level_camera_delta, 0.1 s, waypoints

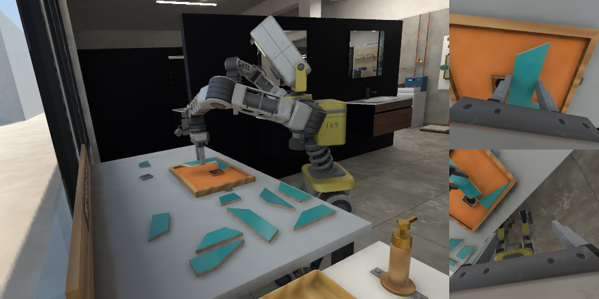R 44 142 1253, 0 100 0, 8 0 100, 110. L -128 316 1071, 0 100 -1, -33 1 94, 49. Base. Camera 386, -2 25 97, 100 8 0

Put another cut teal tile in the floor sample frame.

R500500500 L502510552501485501491 B500500500
